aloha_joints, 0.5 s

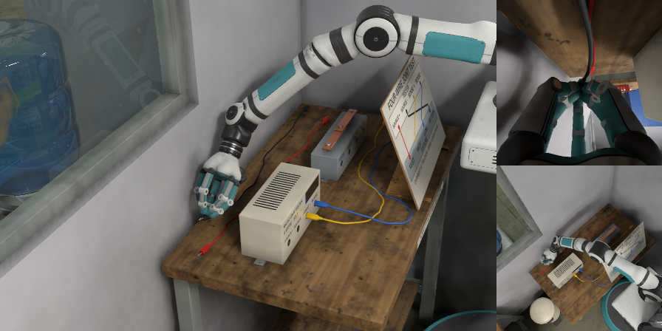R joints -14 73 58 -117 -49 35, 740 351 73, 9 72 -69, -45 65 62, 3, tips 0 -13 146, 14 2 146, 3 5 143, -8 7 145, -4 -3 142. Torso joints 756. Base. Camera -12 1611 1069, 38 -77 -51, -91 -42 -5
[-0.253, 1.277, 1.020, -2.038, -0.856, 0.616, 0.02, 0.000, -0.013, 0.146, 0.014, 0.002, 0.146, 0.003, 0.005, 0.143, -0.008, 0.007, 0.145, -0.004, -0.003, 0.142, 0.756, 0.000, 0.000, 0.000]

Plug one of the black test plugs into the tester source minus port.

[-0.250, 1.075, 1.258, -1.967, -0.829, 0.516, 0.03, 0.000, 0.004, 0.135, -0.013, 0.004, 0.127, -0.008, -0.011, 0.128, 0.007, -0.010, 0.129, 0.013, 0.005, 0.129, 0.756, 0.000, 0.000, 0.000]
